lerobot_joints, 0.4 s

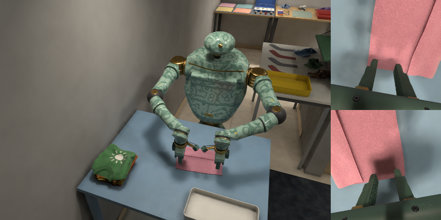R joints 89 12 -92 66 118 -103 -12, 555 -63 50, -9 -1 -100, 99 14 -9, 32. L joints 94 27 -101 84 119 -93 3, 525 137 50, -9 -2 -100, -98 -15 9, 32. Torso joints 284. Base. Camera 1433 199 1072, -74 -29 -60, -36 93 -2
{"right_j1.pos": 88.9, "right_j2.pos": 11.9, "right_j3.pos": -92.2, "right_j4.pos": 66.0, "right_j5.pos": 117.9, "right_j6.pos": -102.6, "right_j7.pos": -11.8, "right_grip.pos": 29, "left_j1.pos": 94.1, "left_j2.pos": 27.4, "left_j3.pos": -100.9, "left_j4.pos": 84.1, "left_j5.pos": 119.3, "left_j6.pos": -93.5, "left_j7.pos": 3.3, "left_grip.pos": 29, "t1.pos": 283.8, "forward.pos": 0.0, "left.pos": 0.0, "turn_left.pos": 0.0}

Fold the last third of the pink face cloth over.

{"right_j1.pos": 89.8, "right_j2.pos": 10.2, "right_j3.pos": -91.2, "right_j4.pos": 62.1, "right_j5.pos": 118.2, "right_j6.pos": -103.3, "right_j7.pos": -13.8, "right_grip.pos": 32, "left_j1.pos": 95.4, "left_j2.pos": 26.5, "left_j3.pos": -101.0, "left_j4.pos": 81.9, "left_j5.pos": 119.9, "left_j6.pos": -94.1, "left_j7.pos": 2.3, "left_grip.pos": 32, "t1.pos": 283.5, "forward.pos": 0.0, "left.pos": 0.1, "turn_left.pos": 0.0}
